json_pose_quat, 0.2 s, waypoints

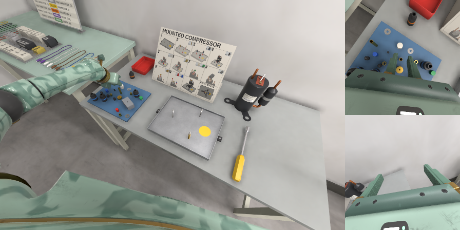R 420 -570 291, 88 -39 -28, -43 -90 -6, 110. L 614 450 89, 53 4 -85, 9 -100 1, 26. Base. Head 14 55. Camera 135 17 604, 55 14 -82, 24 -97 0
{"right": {"position": [0.420, -0.570, 0.291], "rotation": [0.108, 0.776, -0.192, 0.591], "gripper": 0.110}, "left": {"position": [0.614, 0.450, 0.089], "rotation": [0.008, -0.960, -0.042, -0.275], "gripper": 0.026}, "base": [0.000, 0.000, 0.000], "head": [0.240, 0.963]}

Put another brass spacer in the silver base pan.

{"right": {"position": [0.420, -0.571, 0.291]}, "left": {"position": [0.616, 0.450, 0.068], "rotation": [0.013, -0.959, -0.041, -0.279], "gripper": 0.020}}
